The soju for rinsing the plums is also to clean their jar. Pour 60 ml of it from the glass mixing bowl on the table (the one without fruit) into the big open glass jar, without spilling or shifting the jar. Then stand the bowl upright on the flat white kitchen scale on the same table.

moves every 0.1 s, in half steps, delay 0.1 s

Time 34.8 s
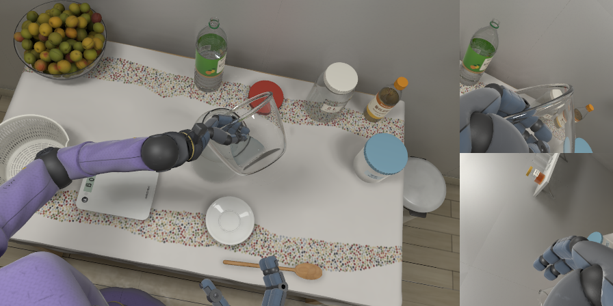C568 R519655267468491595589531533083t517489604i526592607m507592607e554698180 L528715348595530489503458409000t519461602i526446607m507446607e425735332

hold
hold
hold
hold
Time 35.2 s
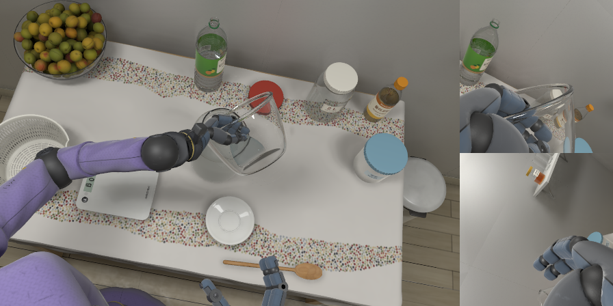C568 R519655267468491595589531533083t517489604i526592607m507592607e554698180 L528715348595530489503458409000t519461602i526446607m507446607e425735332

hold
hold
hold
hold
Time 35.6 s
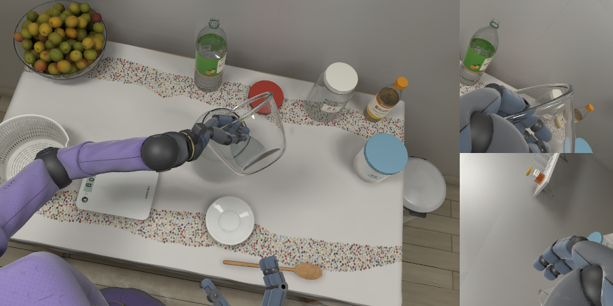C568 R519655267468491595589531533083t517489604i526592607m507592607e554698180 L528715348595530489503458409000t519461602i526446607m507446607e425735332

hold
hold
hold
L496494499500500498500
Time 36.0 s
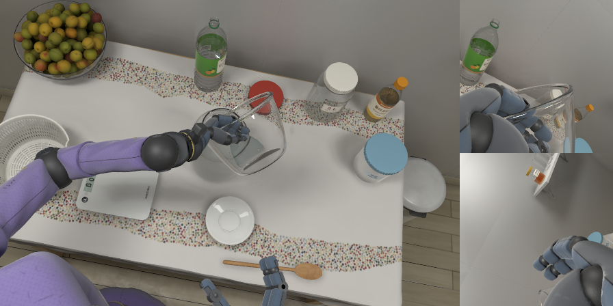C568 R519655267468491595589531533083t517489604i526592607m507592607e554698180 L528715348595530489503458409000t519461602i526446607m507446607e425735332

L495494503495500495500
L494492508492500494500
L492490510490500492500
L493492512487500491500
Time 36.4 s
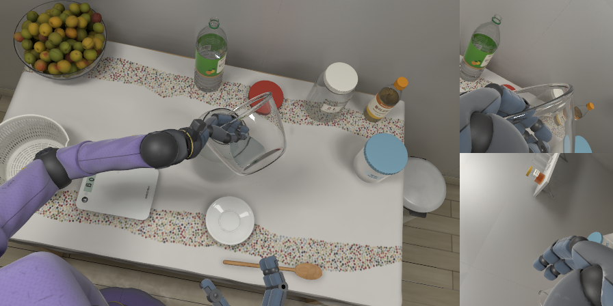C568 R519655267468491595589531533083t517489604i526592607m507592607e554698180 L527715349595528487502453412000t519461602i526446607m507446607e424735332

L495492512487500491500
L495492512488500493500
L494492510488500493500
L494492510487500491500
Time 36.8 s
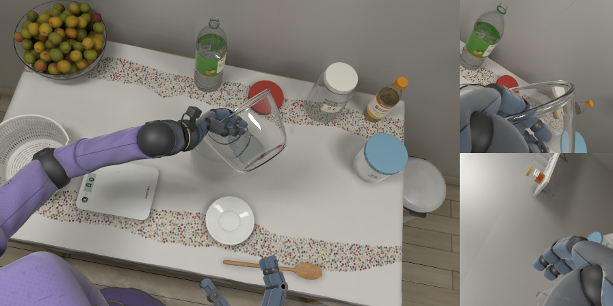C568 R519655267468491595589531533083t517489604i526592607m507592607e554698180 L527715352596522485500444417000t519461602i526446607m507446607e423736332

L494490508490500492500
L495492505492500494500
L495494505494500493500
L497494503497500495500
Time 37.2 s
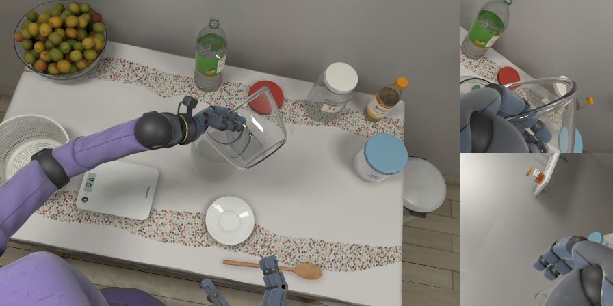C568 R519655267468491595589531533083t517489604i526592607m507592607e554698180 L526714355597517483497437423000t518461602i526446607m507446607e423736332

hold
hold
L497490497501500496500
L497492497
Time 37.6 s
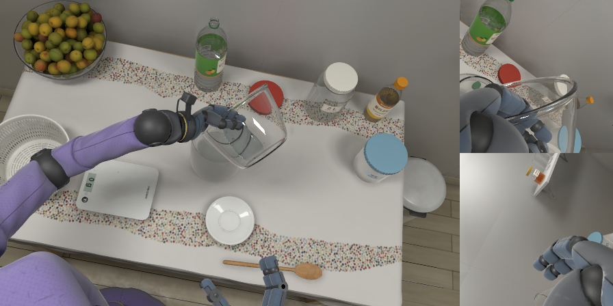C568 R519655267468491595589531533083t517489604i526592607m507592607e554698180 L526714356597515482497435424000t518460602i526446607m507446607e422737332

L497492497501500498500
hold
hold
hold
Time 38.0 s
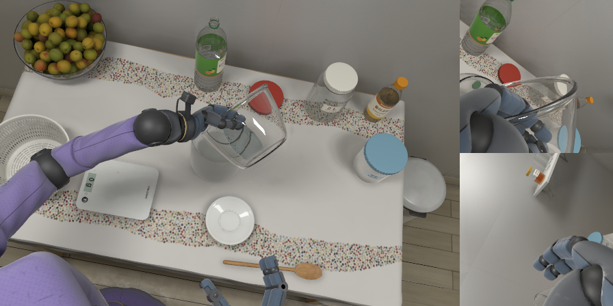C568 R519655267468491595589531533083t517489604i526592607m507592607e554698180 L525714356597515482496434425000t518460602i526446607m507446607e422736332

hold
hold
hold
hold
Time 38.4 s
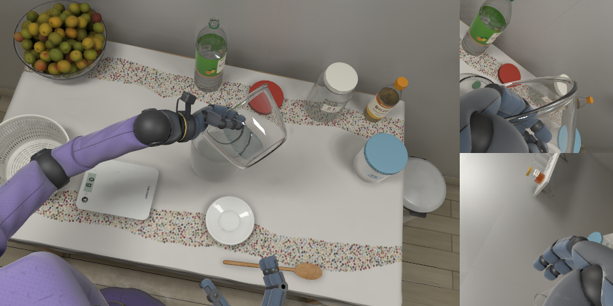C568 R519655267468491595589531533083t517489604i526592607m507592607e554698180 L525714356597515482497434425000t518460602i526446607m507446607e422736332

hold
hold
hold
hold
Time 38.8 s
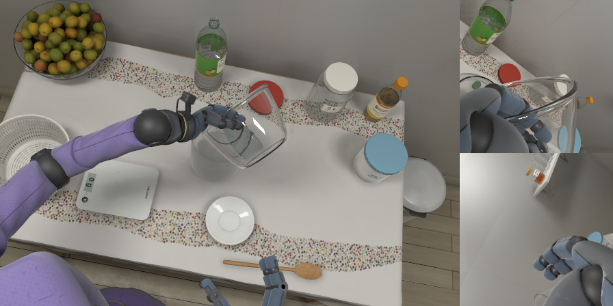C568 R519655267468491595589531533083t517489604i526592607m507592607e554698180 L525714356597515482497434425000t518460602i526446607m507446607e422736332

hold
hold
hold
hold
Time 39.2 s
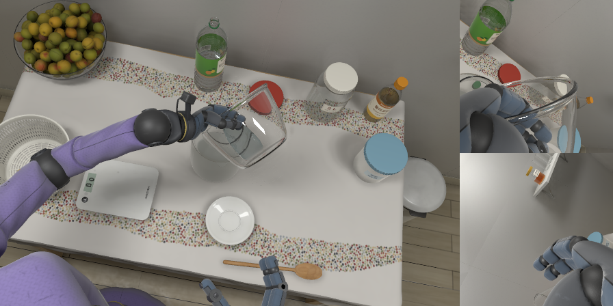C568 R519655267468491595589531533083t517489604i526592607m507592607e554698180 L525714356597515482497434425000t518460602i526446607m507446607e422736332

hold
hold
hold
hold
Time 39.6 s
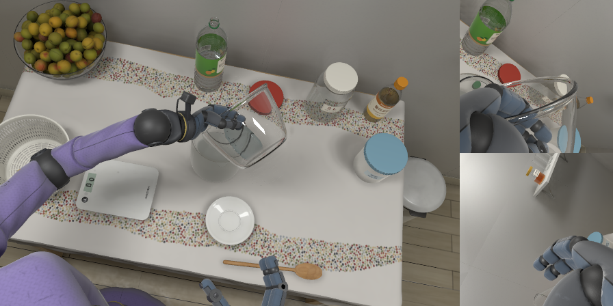C568 R519655267468491595589531533083t517489604i526592607m507592607e554698180 L525714356597515482497434425000t518460602i526446607m507446607e422736332

hold
hold
hold
hold
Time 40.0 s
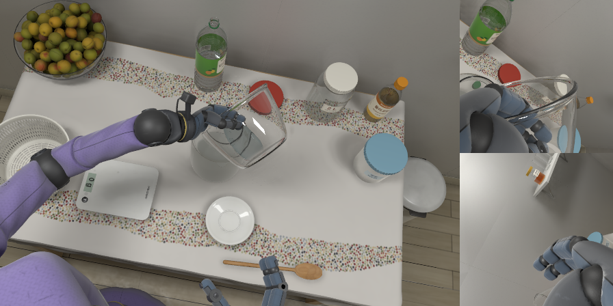C568 R519655267468491595589531533083t517489604i526592607m507592607e554698180 L525714356597515482497434425000t518460602i526446607m507446607e422736332

hold
hold
hold
hold
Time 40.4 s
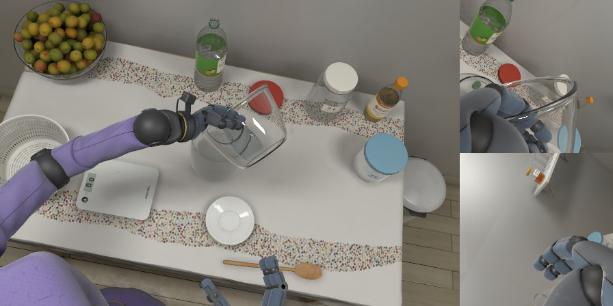C568 R519655267468491595589531533083t517489604i526592607m507592607e554698180 L525714356597515482497434425000t518460602i526446607m507446607e422736332

hold
hold
hold
hold
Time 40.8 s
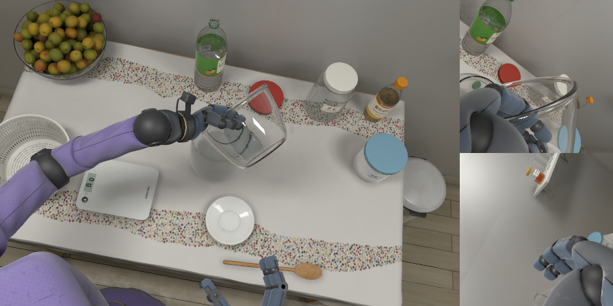C568 R519655267468491595589531533083t517489604i526592607m507592607e554698180 L525714356597515482497434425000t518460602i526446607m507446607e422736332

hold
hold
hold
hold
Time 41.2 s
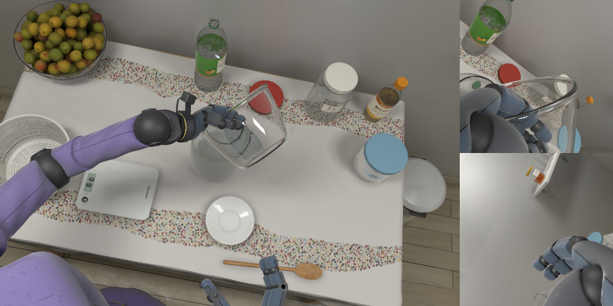C568 R519655267468491595589531533083t517489604i526592607m507592607e554698180 L525714356597515482497434425000t518460602i526446607m507446607e422736332

hold
hold
hold
hold
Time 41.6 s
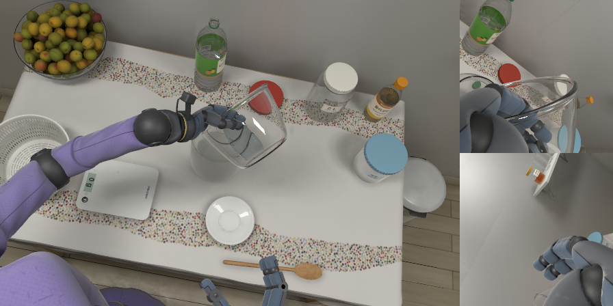C568 R519655267468491595589531533083t517489604i526592607m507592607e554698180 L525714356597515482497434425000t518460602i526446607m507446607e422736332

hold
hold
hold
hold
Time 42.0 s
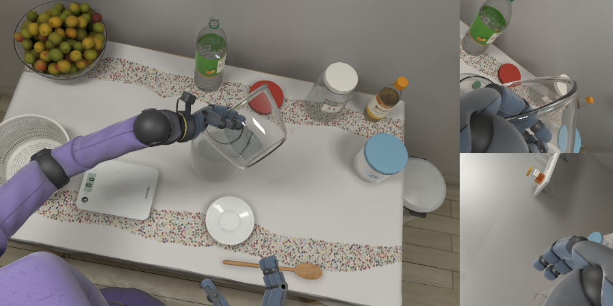C568 R519655267468491595589531533083t517489604i526592607m507592607e554698180 L525714356597515482497434425000t518460602i526446607m507446607e422736332

hold
L499494496
L499494494506500499500
L499494488511500501500
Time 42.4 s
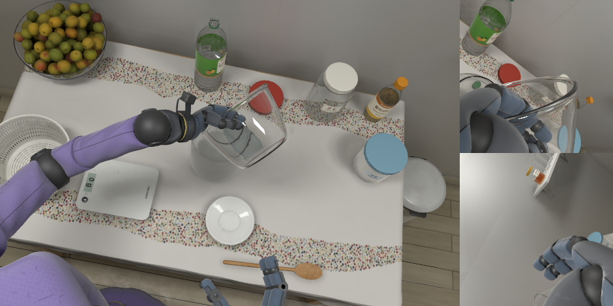C568 R519655267468491595589531533083t517489604i526592607m507592607e554698180 L526714355597515482497435424000t518460602i526446607m507446607e422737332

L502492483515500502500
L503492481519500503500e505492505
L503494479522500505500
L503494479522500507500
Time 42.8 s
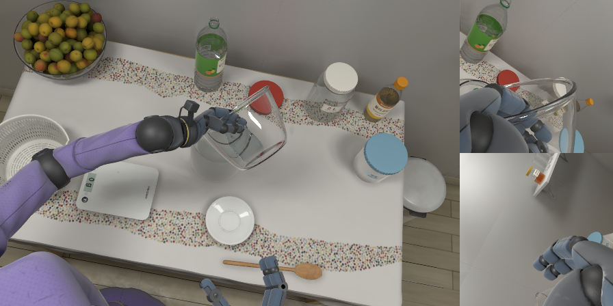C568 R519655267468491595589531533083t517489604i526592607m507592607e554698180 L526715352596521484499443418000t518461602i526446607m507446607e423736332

L503492479522500507500
L501492481519500503500
L500494484515500502500
L500494490511500501500
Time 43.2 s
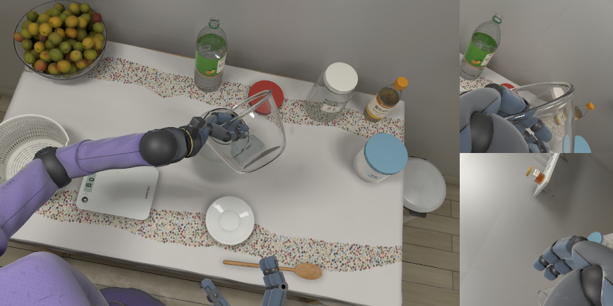C568 R519655267468491595589531533083t517489604i526592607m507592607e554698180 L527715349595528488502454411000t519461602i526446607m507446607e424735332

L499494494
hold
hold
hold
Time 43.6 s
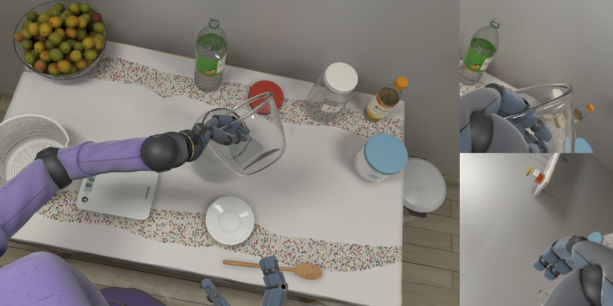C568 R519655267468491595589531533083t517489604i526592607m507592607e554698180 L528715348595530489503457410000t519461602i526446607m507446607e425735332

hold
L498492499504500499500
hold
hold
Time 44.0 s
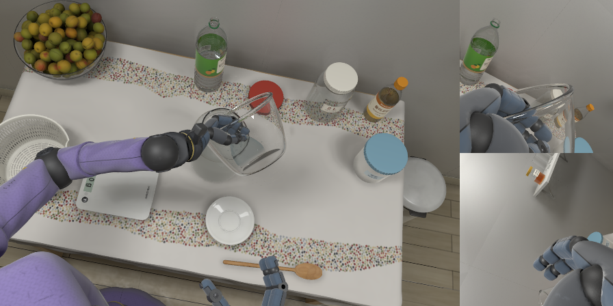C568 R519655267468491595589531533083t517489604i526592607m507592607e554698180 L528715348595531489503458409000t519461602i526446607m507446607e425735332

hold
hold
hold
hold
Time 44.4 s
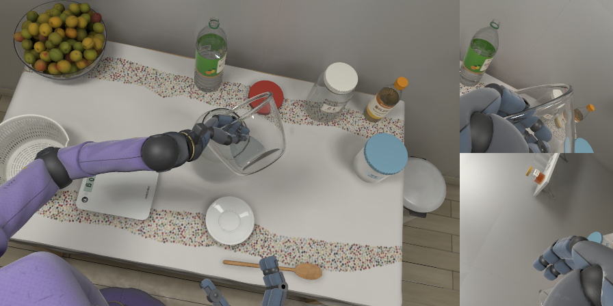C568 R519655267468491595589531533083t517489604i526592607m507592607e554698180 L528715348594531489503458409000t519461602i526446607m507446607e425735332

hold
hold
hold
hold
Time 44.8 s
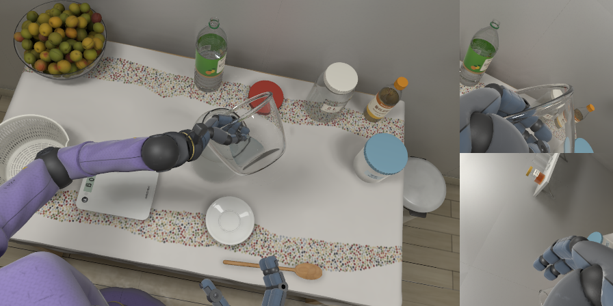C568 R519655267468491595589531533083t517489604i526592607m507592607e554698180 L528715348594531489503458409000t519461602i526446607m507446607e425735332

hold
hold
Lt501481489i500523486
hold
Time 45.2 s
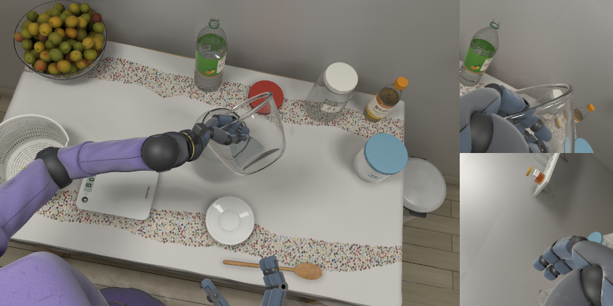C568 R519655267468491595589531533083t517489604i526592607m507592607e554698180 L528715348594531489503458409000t519461602i526446607m507446607e425735332

hold
hold
hold
hold
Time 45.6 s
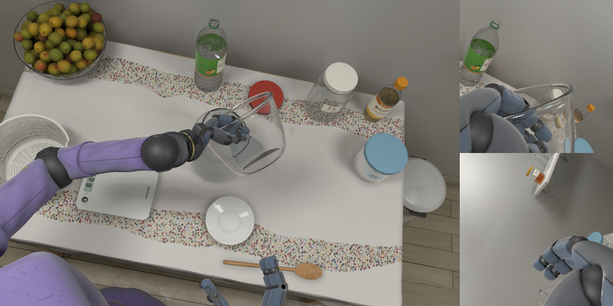C568 R519655267468491595589531533083t517489604i526592607m507592607e554698180 L528715348594531489503458409000t519461602i526446607m507446607e425735332

hold
hold
L495492497501500498500
L496492499499500496500
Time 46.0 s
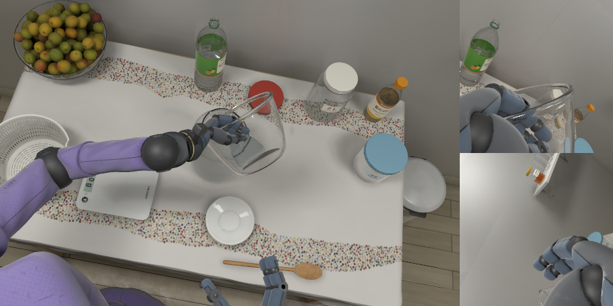C568 R519655267468491595589531533083t517489604i526592607m507592607e554698180 L528715348594531489503458409000t519461602i526446607m507446607e425735332

L495492505494500493500
L494494510490500492500
L495492512487500491500
L495492512485500491500
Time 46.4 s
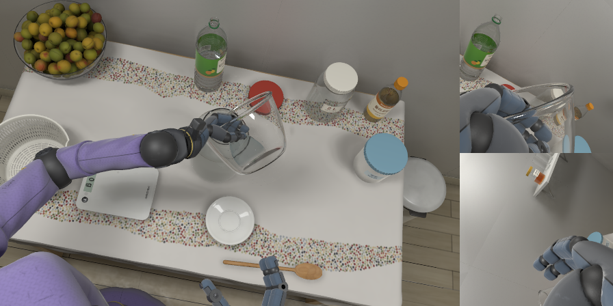C568 R519655267468491595589531533083t517489604i526592607m507592607e554698180 L527715350595527487502451413000t519461602i526446607m507446607e424736332

L493490512485500491500
L493492512485500491500
L493492512485500491500
L495492512485500491500
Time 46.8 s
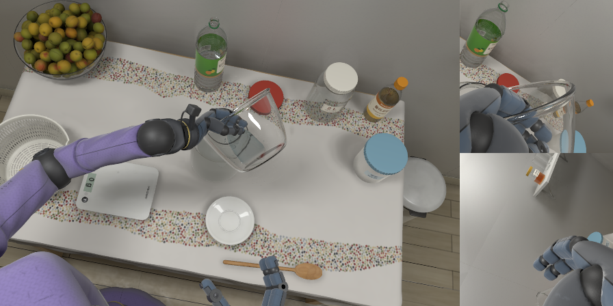C568 R519655267468491595589531533083t517489604i526592607m507592607e554698180 L526714353597520484499441420000t518461602i526446607m507446607e423736332

L494492510487500491500
L496492507490500492500e496498501
L497494503492500494500e497496503
L496492501497500495500
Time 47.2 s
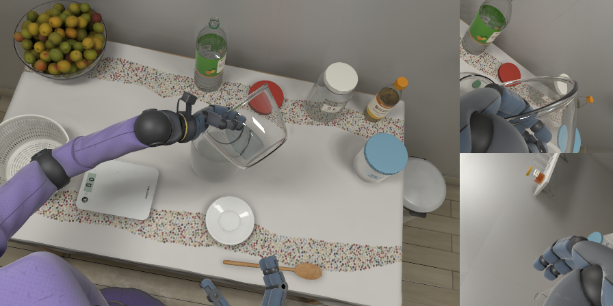C568 R519655267468491595589531533083t517489604i526592607m507592607e554698180 L526714355597515482496433426000t518460602i526446607m507446607e422736332

L496492501499500496500
hold
L498492499501500496500
hold
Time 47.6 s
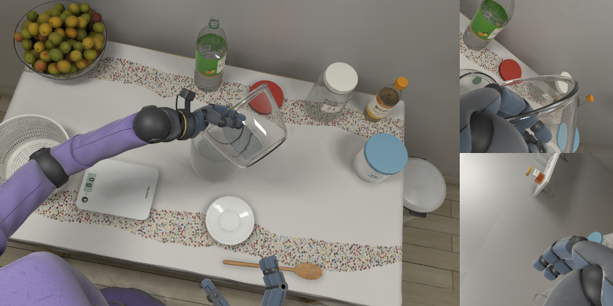C568 R519655267468491595589531533083t517489604i526592607m507592607e554698180 L526714356597513482495431428000t517460602i526446607m507446607e422736332

hold
hold
hold
hold
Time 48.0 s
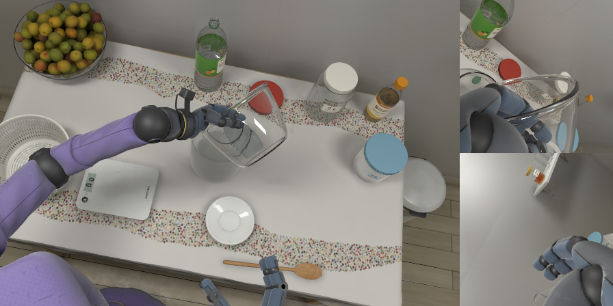C568 R519655267468491595589531533083t517489604i526592607m507592607e554698180 L525714356598512482495431428000t517460602i526446607m507446607e422736332

hold
hold
hold
hold
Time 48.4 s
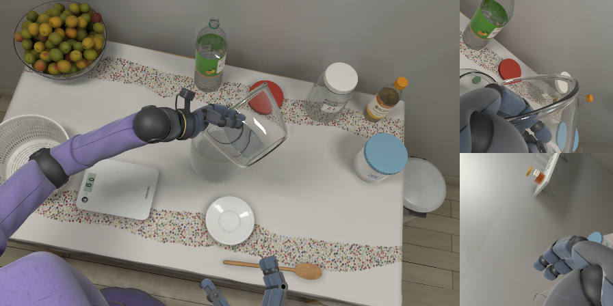C568 R519655267468491595589531533083t517489604i526592607m507592607e554698180 L526714356598512482495431428000t517460602i526446607m507446607e422736332

L498492499499500496500
L498492500497500497500
L498494500497500497500
hold
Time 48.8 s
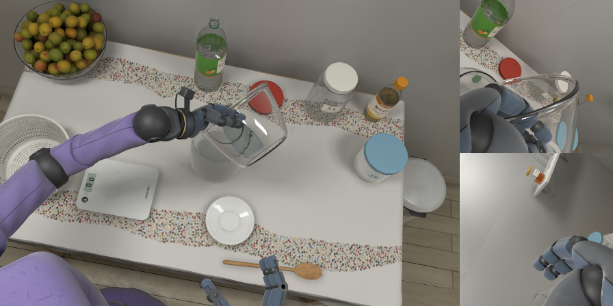C568 R519655267468491595589531533083t517489604i526592607m507592607e554698180 L526714357598512481495430429000t517460602i526446607m507446607e422736332

L497492497
hold
hold
hold
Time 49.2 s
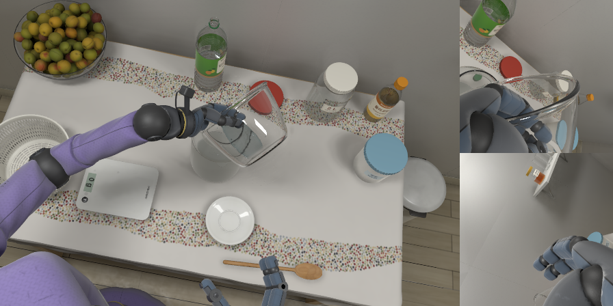C568 R519655267468491595589531533083t517489604i526592607m507592607e554698180 L525714357598511481495429430000t517460602i526446607m507446607e422736332

hold
hold
hold
Lt504482489
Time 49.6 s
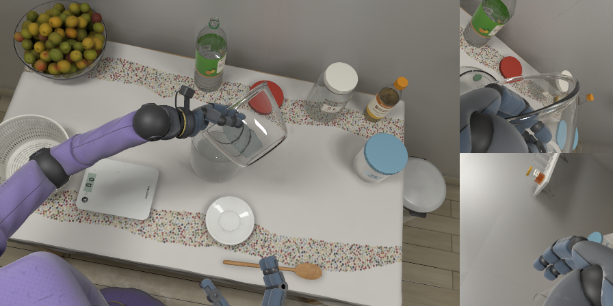C568 R519655267468491595589531533083t517489604i526592607m507592607e554698180 L525714357598511481495429430000t517460602i526446607m507446607e422736332

hold
hold
hold
hold
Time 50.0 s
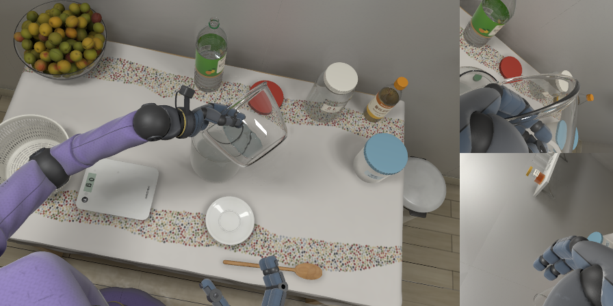C568 R519655267468491595589531533083t517489604i526592607m507592607e554698180 L525714357598511481495429430000t518460602i526446607m507446607e422736332

hold
hold
hold
hold
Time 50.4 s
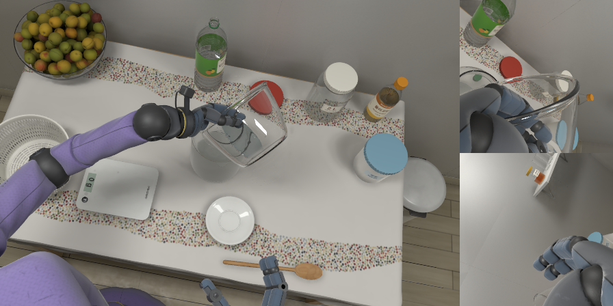C568 R519655267468491595589531533083t517489604i526592607m507592607e554698180 L525714357598511481495429430000t518460602i526446607m507446607e422736332

hold
hold
hold
hold
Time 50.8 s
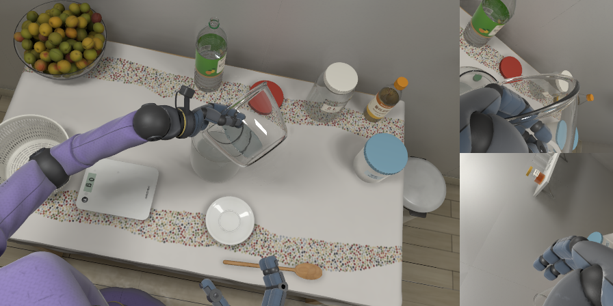C568 R519655267468491595589531533083t517489604i526592607m507592607e554698180 L525714357598511481495429430000t518460602i526446607m507446607e422736332

hold
hold
hold
hold
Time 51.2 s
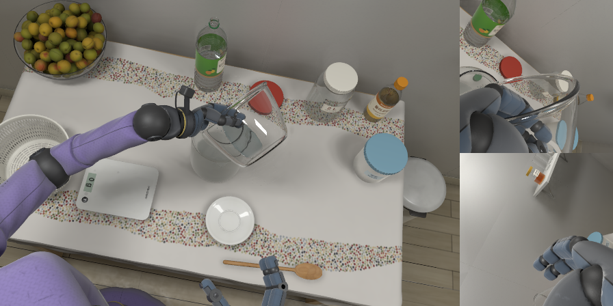C568 R519655267468491595589531533083t517489604i526592607m507592607e554698180 L525714357598511481495429430000t518460602i526446607m507446607e422736332

hold
hold
hold
hold
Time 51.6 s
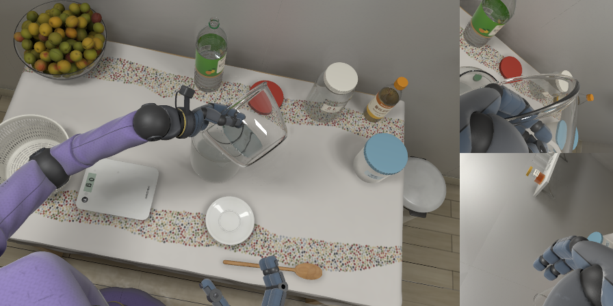C568 R519655267468491595589531533083t517489604i526592607m507592607e554698180 L525714357598511481495429430000t518460602i526446607m507446607e422736332

hold
hold
L499494494503500497500
L498494492508500498500
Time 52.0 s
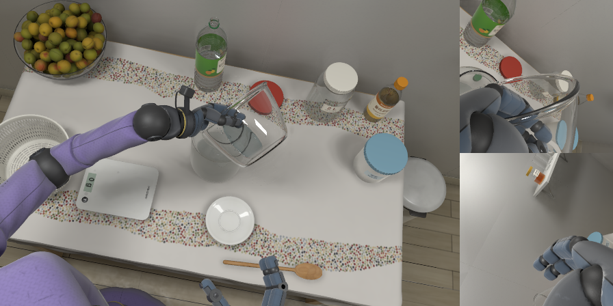C568 R519655267468491595589531533083t517489604i526592607m507592607e554698180 L525714357598511481495429430000t518460602i526446607m507446607e422736332

L500494485513500501500
L502492483519500503500
L503492479524500506500
L502492475527500508500
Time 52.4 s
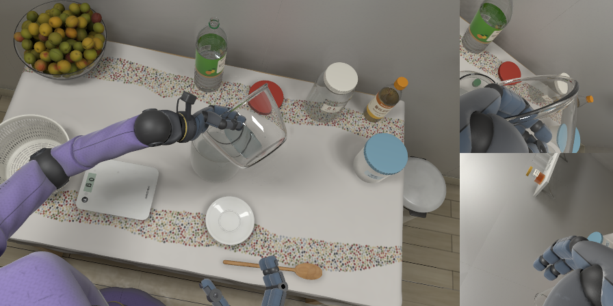C568 R519655267468491595589531533083t517489604i526592607m507592607e554698180 L526714355597515482497435424000t518460602i526446607m507446607e422736332

L502494475527500508500
L504494476526500506500
L503494479522500507500
L501494481520500505500
